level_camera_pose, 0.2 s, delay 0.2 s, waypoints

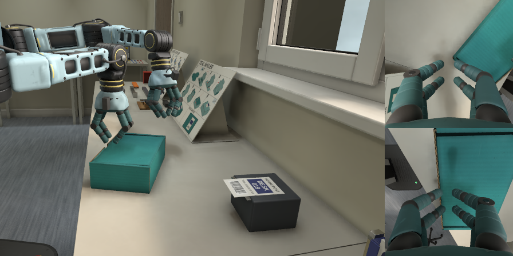R -205 297 785, 0 100 0, 100 0 -8, 16, tips 18 -19 129, 19 13 128, -19 14 128, -19 -14 128. L -69 253 913, 15 98 -16, -82 3 -57, 17, tips 18 17 131, 19 -17 131, -19 -17 131, -19 18 131. Base. Camera 397, 2 31 95, 100 -6 0
R449574446500600500600500492016t500500500i500500500m500500500r500500500 L483563478515598484418503443017t500500500i500500500m500500500r500500500 B500500500

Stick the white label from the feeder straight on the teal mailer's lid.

R456570440501600500600499492034t500493502i500512503m500512503r500488503 L479564479510599487408504461009t500494498i500506498m500506498r500492498
